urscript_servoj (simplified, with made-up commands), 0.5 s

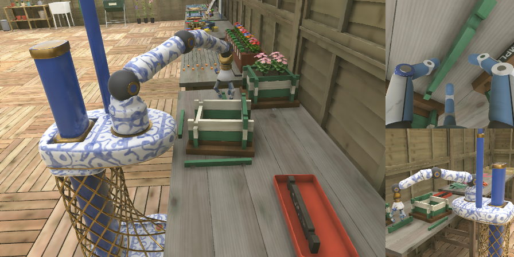R joints -50 69 -2 45 2 67 48, 477 480 71, 0 -1 -100, 100 0 0, 63, tips 0 -29 147, 39 22 147, -39 22 147. Torso joints 589. Base. Camera 321 -915 661, -2 87 -49, 100 0 -5
servoj([-0.8741, 1.1985, -0.0408, 0.7821, 0.0329, 1.1713, 0.8422])
rq_move(142)
set_thumb([0.000, -0.029, 0.147])
set_index([0.039, 0.022, 0.147])
set_middle([-0.039, 0.022, 0.147])
set_torso([0.589])
set_base([0.000, 0.000, 0.0000])

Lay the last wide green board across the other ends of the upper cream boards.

servoj([-0.8704, 1.2116, -0.0370, 0.7958, 0.0367, 1.1354, 0.8378])
set_thumb([0.000, -0.028, 0.146])
set_index([0.038, 0.022, 0.147])
